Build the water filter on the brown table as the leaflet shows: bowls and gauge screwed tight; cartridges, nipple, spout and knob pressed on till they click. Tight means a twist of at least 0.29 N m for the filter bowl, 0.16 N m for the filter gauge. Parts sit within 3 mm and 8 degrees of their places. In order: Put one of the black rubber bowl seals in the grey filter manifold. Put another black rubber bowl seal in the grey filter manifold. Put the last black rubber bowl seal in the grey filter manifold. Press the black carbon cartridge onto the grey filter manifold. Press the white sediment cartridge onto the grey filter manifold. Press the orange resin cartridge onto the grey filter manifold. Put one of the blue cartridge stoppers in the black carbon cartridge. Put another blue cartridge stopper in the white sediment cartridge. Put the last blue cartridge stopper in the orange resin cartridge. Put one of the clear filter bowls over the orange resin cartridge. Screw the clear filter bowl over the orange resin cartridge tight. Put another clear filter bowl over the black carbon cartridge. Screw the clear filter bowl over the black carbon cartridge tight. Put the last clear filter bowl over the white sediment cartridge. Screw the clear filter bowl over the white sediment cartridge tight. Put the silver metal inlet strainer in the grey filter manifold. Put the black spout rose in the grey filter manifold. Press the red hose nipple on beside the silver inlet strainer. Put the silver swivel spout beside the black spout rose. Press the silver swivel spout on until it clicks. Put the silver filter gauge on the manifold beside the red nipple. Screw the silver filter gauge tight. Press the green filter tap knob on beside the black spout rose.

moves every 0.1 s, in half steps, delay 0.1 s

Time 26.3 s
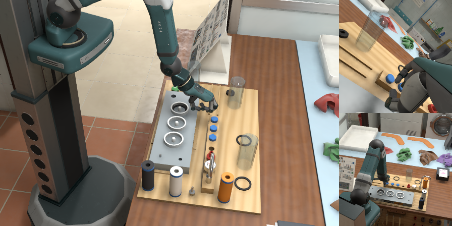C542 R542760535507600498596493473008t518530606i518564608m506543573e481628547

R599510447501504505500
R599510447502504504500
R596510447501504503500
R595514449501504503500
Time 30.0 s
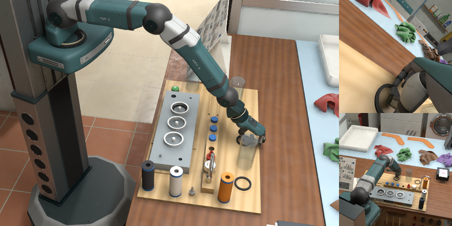C542 R582776513500600500595500467000t518535606i519552607m507544568e492664539

hold
Rm500500497
hold
hold
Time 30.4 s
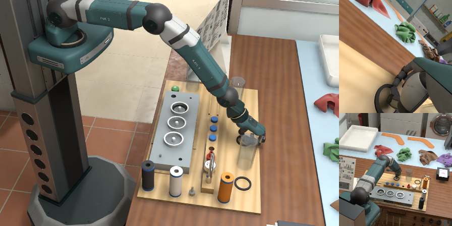C542 R582776513500600500594500467000t518535606i520552607m507544564e492664539

R500496500m500501499
R500488500
R500480500
R497476501t500505498i500495498
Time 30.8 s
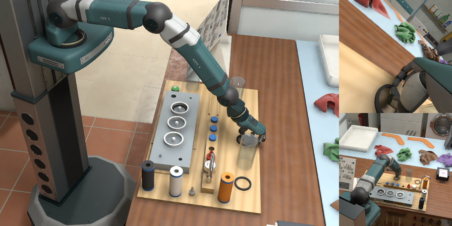C542 R582775513500600500595500467000t518535606i520552608m507545563e492663539

R495470501
R487464502
R465460505499500497500
R439460508499502497500
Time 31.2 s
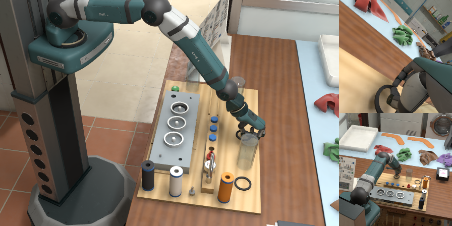C542 R580768513500600500594500467000t517535607i519551608m507545563e491656540

R421466512499502497500
R409474514498504496500
R403480515499504495500
R401484514499504497500
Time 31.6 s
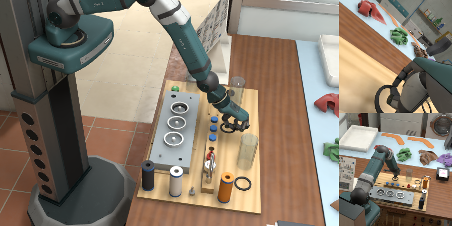C542 R563762516504600499594496465000t517535607i519551608m507545563e486640540

R401486514499504497500
R401488514498504496500
R400488516498504496500
R401488514499504497500
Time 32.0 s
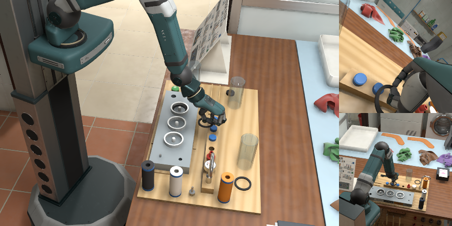C542 R543758519508600497592492463000t517535607i519551608m507545563e479628540

R406492514499506497500
R413500514499506497500
R429512510499504497500
R450518506498502499500
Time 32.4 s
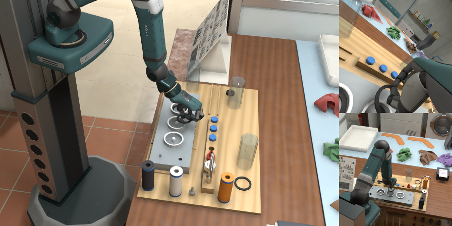C542 R522758522511599495591488459000t517535607i519551608m507545563e474622539

R475514504
R493506500500500500500
hold
hold
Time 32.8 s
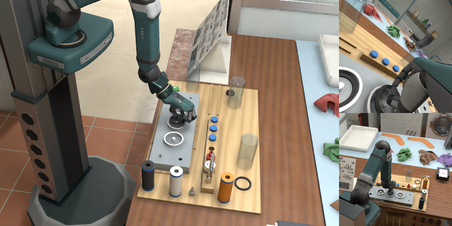C542 R519760522511599495590488459000t517535607i519551608m507545563e475623538

R498508499499500497500
R497516501499500495500
R497520501499500495500
R500516500
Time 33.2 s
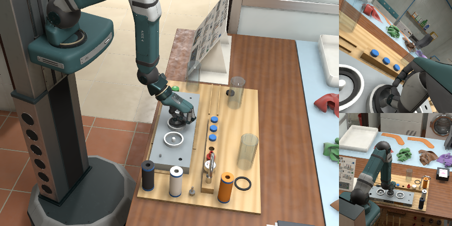C542 R519762522513599494590485459000t517535607i519551608m507545563e476625538

R497508501
R496502502
R496500502500500500500
hold
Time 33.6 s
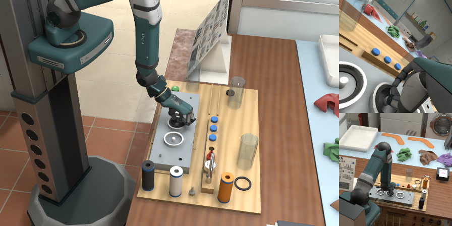C542 R519763523514599494590485459000t517535607i519551608m507545563e477628537

Rt501505498i501495496
hold
Rt501504498i501496497
Rt500501499i500499499
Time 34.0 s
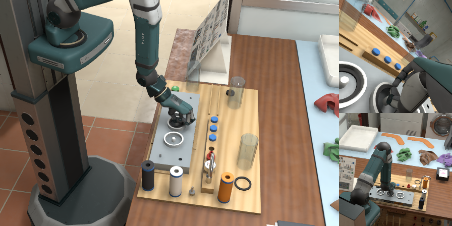C542 R518763523514599494590485459000t517535607i519552608m507545563e477628537

R500500500t500499500i500501501
R500498500t500496500i500503500
R500496500t500494502i499505501
Rt500492501i499512500m500499505
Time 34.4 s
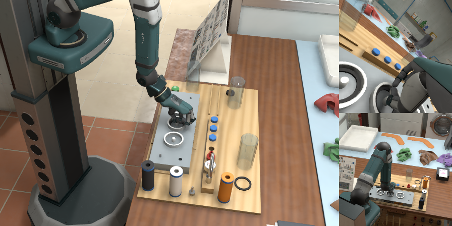C542 R518763523514599494590485459001t517533606i519553608m507545563e477627537

R502494497t500494500m500498507
R512484484500502500500t499495500i499506499m500498508
R526472467501504503500t500499499m500500506
R541474445502508504500t500504500m499501504
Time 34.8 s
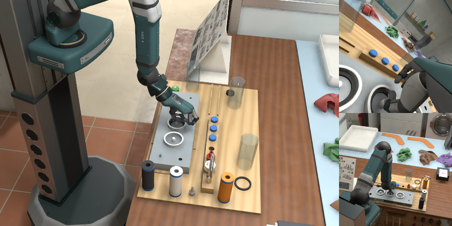C542 R520760521514599494589485458012t517526607i518564608m507542570e476626537

R557482427501510505500
R565490417503510506500t500503500m500501502
R567492414503508506500
R567494414501508505500m500500501
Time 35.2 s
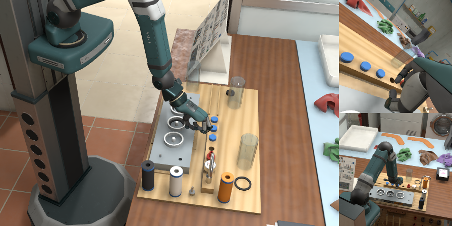C542 R532757506509599495587490452009t517530607i518564608m506544574e474625534

R564496415501508505500
R564496415504508505500
R565496413504508505500
R566500416502506504500
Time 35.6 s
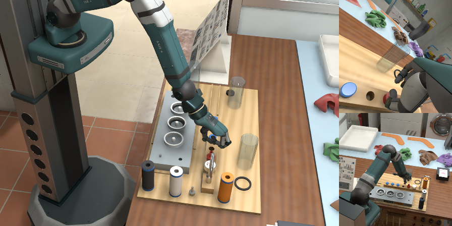C542 R546756488504600498585495447009t517530607i518564608m506543574e475631528

R563508416502506504500
R559526423502504504500
R550546434502504504500
R532556456
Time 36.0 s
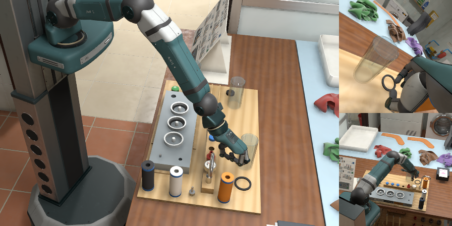C542 R559760472500600500583500444009t517530607i518564608m506543574e479645522

R516554477
R504534493
hold
hold
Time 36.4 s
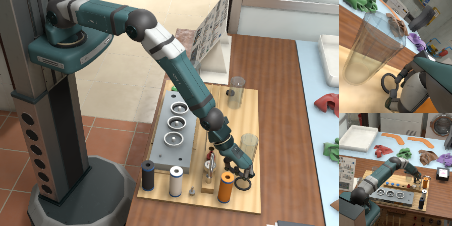C542 R562769468500600500582500443009t517530607i518564608m506543574e481658519

R500500500500500500500
hold
hold
R500516500
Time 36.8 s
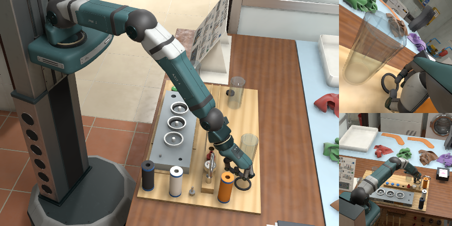C542 R562769468500600500582500443009t517530607i518564608m506543574e481659519

R500532500
R502540501
R503534499
R500520500
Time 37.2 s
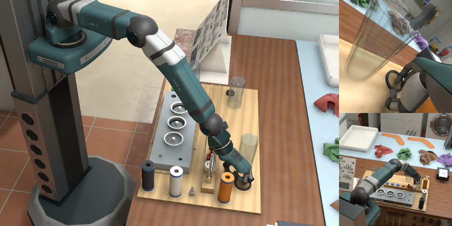C542 R562775468500600500582501443009t517530607i518564608m506543574e482663519

R498506499498500499500
hold
hold
Rt500505500i500495501
hold
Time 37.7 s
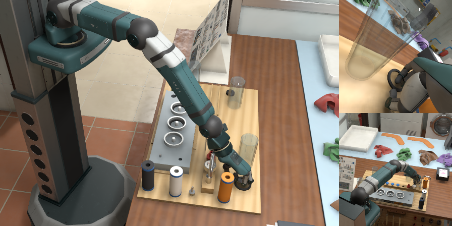C542 R562776467500600500582500443008t517530606i518563607m506543574e482665518

R499504502
Ri501494500
Rt500501500
R497504501t500501500i501494500
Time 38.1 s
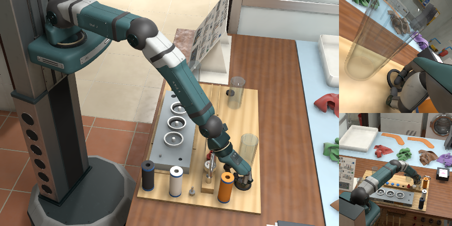C542 R562776467501600500582499443002t517535607i518559608m506543574e482665518

Rt500499500i500495500
Rt500497500i500495500
Rt500501499i500498499
Rt501505498i501496497m500500497
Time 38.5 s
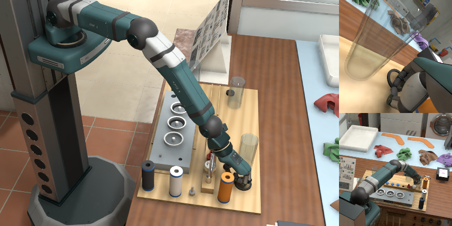C542 R562776467500600500582499443000t517534606i519554608m506543574e482665518

hold
R499502502i500498499m500500497
Ri500497499m500500497
Rm500500497
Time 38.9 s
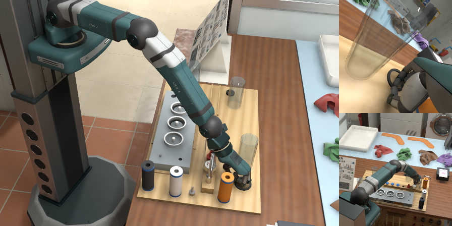C542 R562776467500600500582500443000t518536606i519553607m506543571e482665518

Ri501496498m500500497
hold
Rt501504498m500500497
R499500502
R499494502
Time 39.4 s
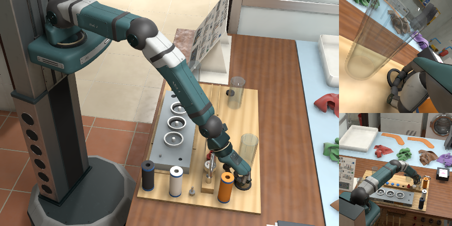C542 R562776467500600500582500443000t518536606i519553607m506543567e482665518

R500486500m500501497
R501478498
R501476498
R499470502
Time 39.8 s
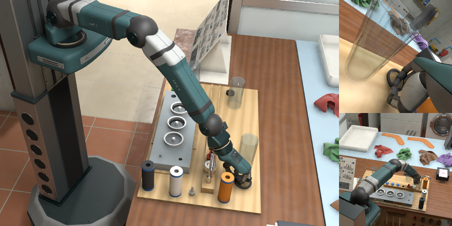C542 R562774468500600500582500443000t518536606i519553607m506544564e482663519

R496458502
R488440509
R474432517502500501500
R453440533502500504500
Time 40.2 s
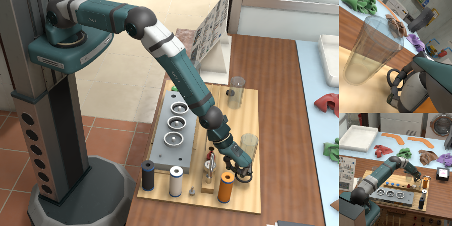C542 R561765468500600500582500443000t518536606i519553607m506545563e480654519

R434456545504500505500
R422472554504500505500
R417486558504500505500
R416498560503500506500
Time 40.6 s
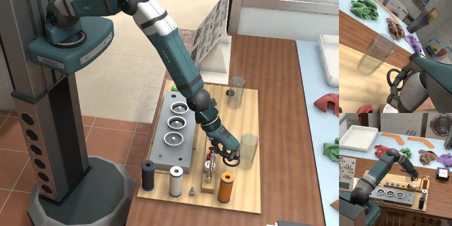C542 R548755477498600501582502443000t518536606i519553607m506545563e475637523

R414502559503500506500
R414502559503500506500
R414500559504500505500
R417502558504500505500
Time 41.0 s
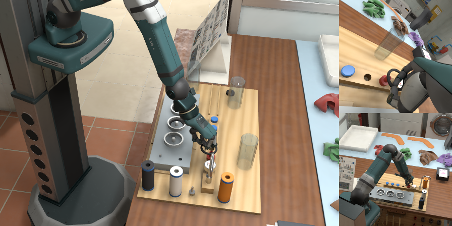C542 R531755489495600503582506443000t518536606i519553607m506545563e470625527

R418504556504500505500
R421508556503500506500
R426512552504500505500
R441520542504500505500
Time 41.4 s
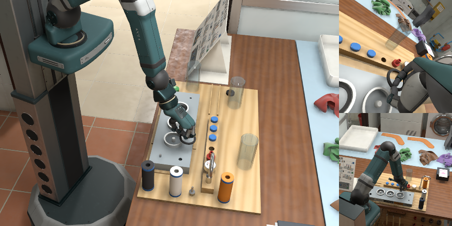C542 R513756501493600505582509443000t518536606i519553607m506545563e465618530

R460524528
R480518514
hold
R497500501
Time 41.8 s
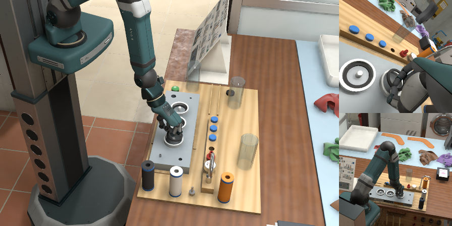C542 R504760507491599507581511443000t518536606i519553607m506545563e466619530

hold
R500502500
R498508499498500499500
R497516498498500496500
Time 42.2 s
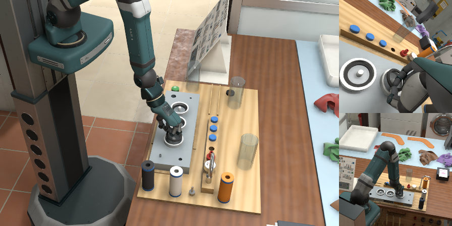C542 R504760508490599507581512443000t518536606i519553607m506545563e466619530

R497518498
R500516500
R503508499
R504504498
